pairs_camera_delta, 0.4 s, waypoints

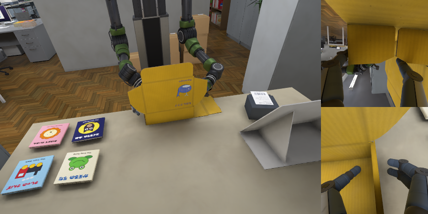R -79 32 882, 11 99 -12, -99 10 -6, 57, tips 0 -39 139, 12 36 138, -12 35 138. L 133 -68 939, -90 44 6, 21 54 -82, 125, tips 0 62 150, 12 -59 150, -12 -102 130. Base. Camera 595, -8 -79 -61

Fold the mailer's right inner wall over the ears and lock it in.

R: position x=+13 y=-62 z=-18 rotation rx=+16.3 ry=-2.7 rz=-1.5 grip=+22 thumb thumb_x=+0 thumb_y=-11 thumb_z=+7 index index_x=+0 index_y=+12 index_z=+8 middle middle_x=+0 middle_y=+12 middle_z=+8 | L: position x=+0 y=+0 z=+0 grip=-1 thumb thumb_x=+0 thumb_y=+0 thumb_z=+0 index index_x=+0 index_y=+0 index_z=+0 middle middle_x=+0 middle_y=-2 middle_z=-1 | base forward=+0 left=+0 turn_left=-0.1
